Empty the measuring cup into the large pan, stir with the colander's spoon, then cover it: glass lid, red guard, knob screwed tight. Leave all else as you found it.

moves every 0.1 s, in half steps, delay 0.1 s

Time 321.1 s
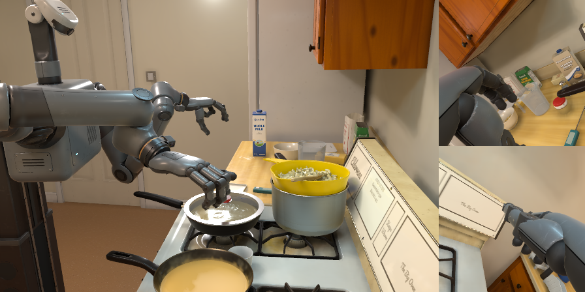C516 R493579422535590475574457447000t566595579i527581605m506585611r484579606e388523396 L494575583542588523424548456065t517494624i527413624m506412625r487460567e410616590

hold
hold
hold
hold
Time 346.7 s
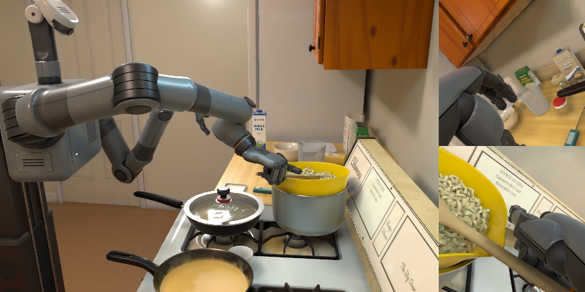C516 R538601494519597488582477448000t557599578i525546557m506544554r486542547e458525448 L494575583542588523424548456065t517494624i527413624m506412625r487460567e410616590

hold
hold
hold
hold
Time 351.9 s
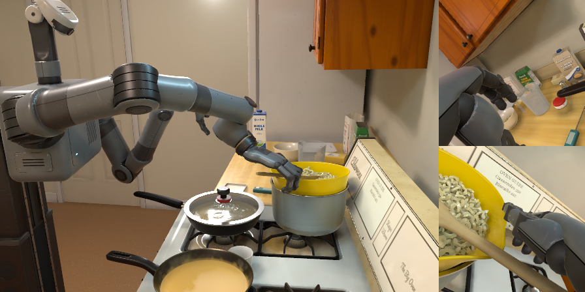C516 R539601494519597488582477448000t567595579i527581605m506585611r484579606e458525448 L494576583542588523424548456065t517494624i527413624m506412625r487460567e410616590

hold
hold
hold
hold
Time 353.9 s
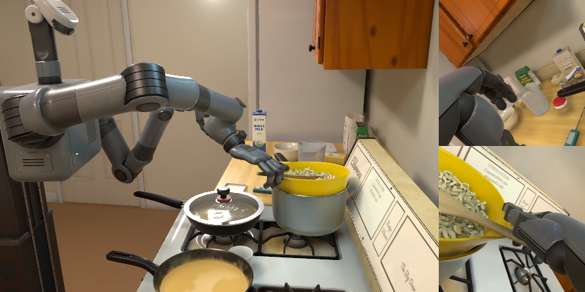C516 R530602502521596479570471435000t567595579i527581605m506585611r484579606e461526459 L494576583542588523424548456065t517494624i527413624m506412625r487460567e410616590

hold
hold
hold
hold
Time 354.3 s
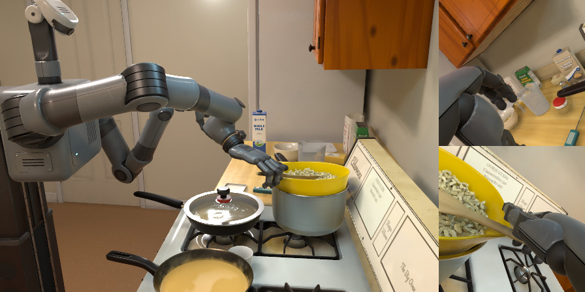C516 R529602502521595479569470434000t567595579i527581605m506585611r484579606e461526459 L494575583542588523424548456065t517494624i527413624m506412625r487460567e410616590

hold
hold
hold
hold
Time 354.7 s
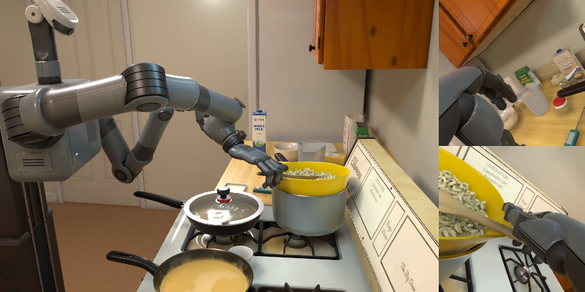C516 R529602502521595479569470434000t567595579i527581605m506585611r484579606e461526459 L494576583542588523424548456065t517494624i527413624m506412625r487460567e410616590

hold
hold
hold
hold
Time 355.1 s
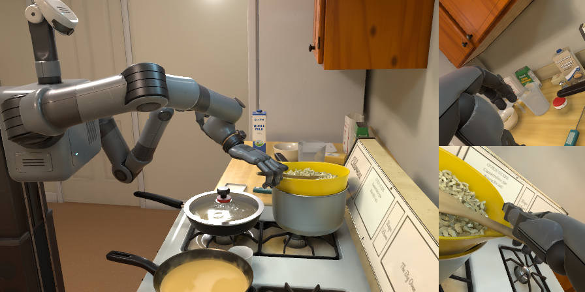C516 R529602502521595479569470434000t567595579i527581605m506585611r484579606e461526459 L494576583542588523424548456065t517494624i527413624m506412625r487460567e410616590

hold
hold
hold
hold
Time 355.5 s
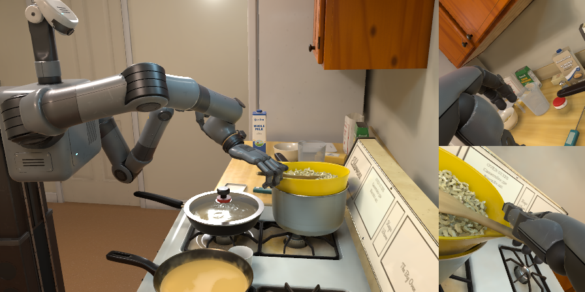C516 R529602502521595479569470434000t567595579i527581605m506585611r484579606e461526459 L494576583542588523424548456065t517494624i527413624m506412625r487460567e410616590

hold
hold
hold
hold
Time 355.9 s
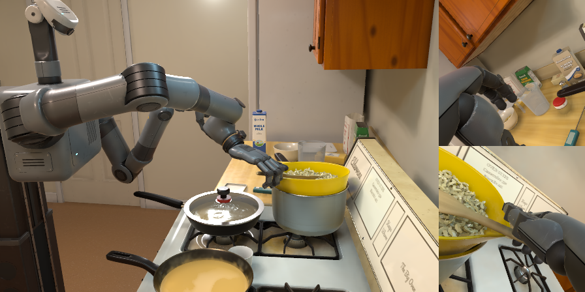C516 R529602502521595479569470434000t567595579i527581605m506585611r484579606e461526459 L494575583542588523424548456065t517494624i527413624m506412625r487460567e410616590

hold
hold
hold
hold
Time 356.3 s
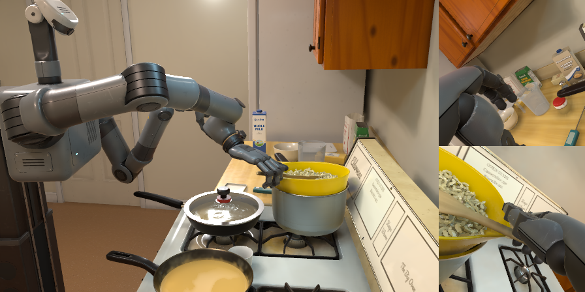C516 R529602502521595479569470434000t567595579i527581605m506585611r484579606e461526459 L494576583542588523424548456065t517494624i527413624m506412625r487460567e410616590

hold
hold
hold
hold
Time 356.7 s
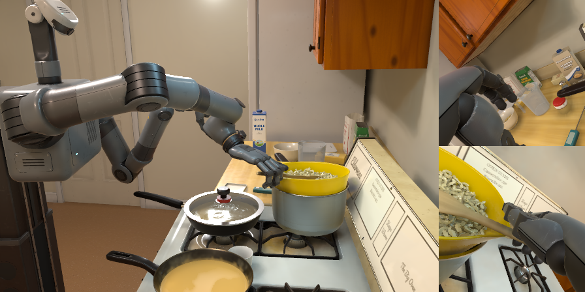C516 R529602502521595479569470434000t567595579i527581605m506585611r484579606e461526459 L494576583542588523424548456065t517494624i527413624m506412625r487460567e410616590

hold
hold
hold
hold
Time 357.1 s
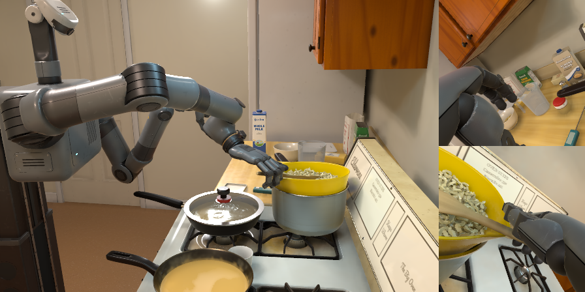C516 R529602502521595479569470434000t567595579i527581605m506585611r484579606e461526459 L494576583542588523424548456065t517494624i527413624m506412625r487460567e410616590

hold
hold
hold
hold
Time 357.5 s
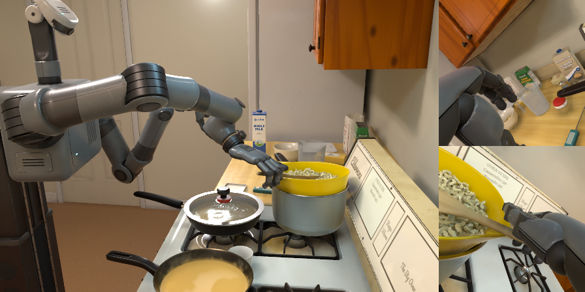C516 R529602502521595479569470434000t567595579i527581605m506585611r484579606e461526459 L494576583542588523424548456065t517494624i527413624m506412625r487460567e410616590

hold
hold
hold
hold
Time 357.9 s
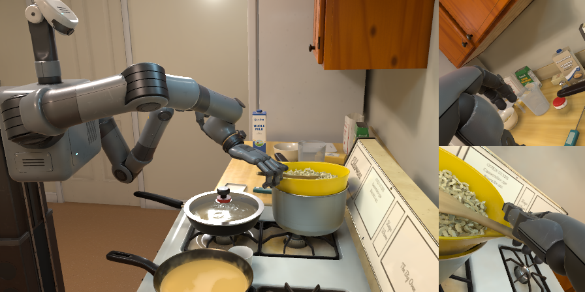C516 R529602502521595479569470434000t567595579i527581605m506585611r484579606e461526459 L494575583542588523424548456065t517494624i527413624m506412625r487460567e410616590

hold
hold
hold
Ri499491496m500490495r501490495
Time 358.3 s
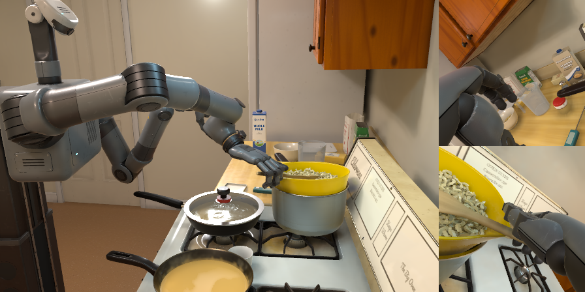C516 R529602502521595479569470434000t567595579i527581605m506585611r484579606e461526459 L494576583542588523424548456065t517494624i527413624m506412625r487460567e410616590

Ri499487493m500486493r501486492
Ri499488493m500486492r501487492
Ri499489492m500488491r501489491
Ri499490491m500489490r501490490
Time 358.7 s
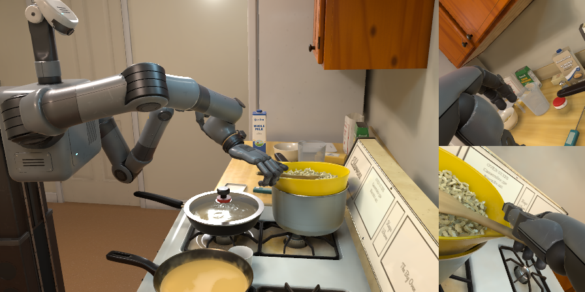C516 R529602502521595479569470434000t567595579i526568597m506570603r485565597e461526459 L494576583542588523424548456065t517494624i527413624m506412625r487460567e410616590

Ri499491491m500490490r501491490
Ri500493490m500492489r500493489
Ri500494490m500493489r500494489
Ri500494490m500493489r500494489
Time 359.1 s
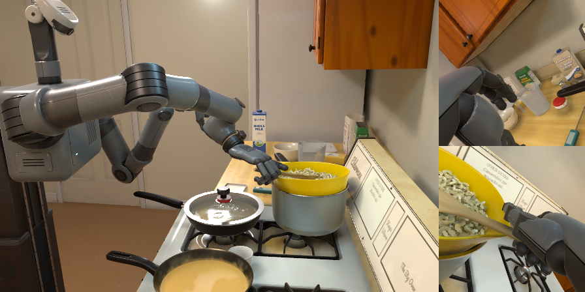C516 R529602502521595479569470434000t567595579i526557585m506558589r486554584e461526459 L494576583542588523424548456065t517494624i527413624m506412625r487460567e410616590

Ri500494489m500493488r500494489
Ri500502502m500494488r500494488
Ri500501500m500501500r500500501
R500500500t498501500i500500499m500500499r500500499
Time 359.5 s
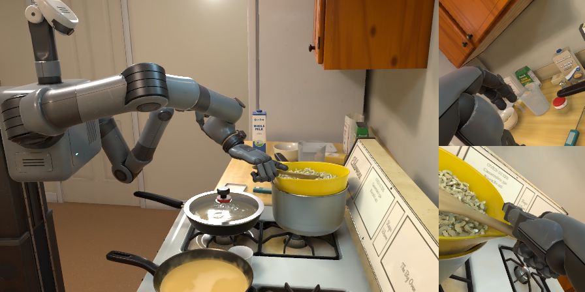C516 R529602502521595479569470435000t567595579i525553578m506550574r486547570e461526459 L494576583542588523424548456065t517494624i527413624m506412625r487460567e410616590

Rt497501500i500499498m500500499r500500499
Rt496502500i500499498m500500498r500500499
Rt495502499m500500499r500500499
Rt495502499m500500498r500500499
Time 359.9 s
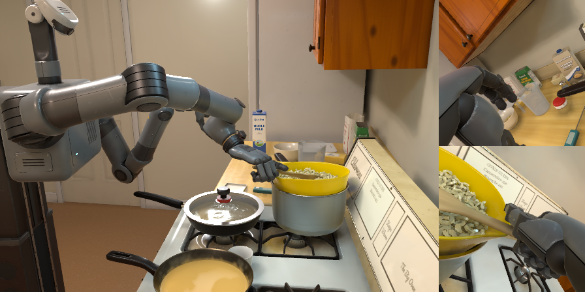C516 R529602502521595479570470435000t564597579i525552577m506551575r486547571e461526459 L494576583542588523424548456065t517494624i527413624m506412625r487460567e410616590

Ri500500499
Rt496501499
Ri500500499m500500498r500500499
hold
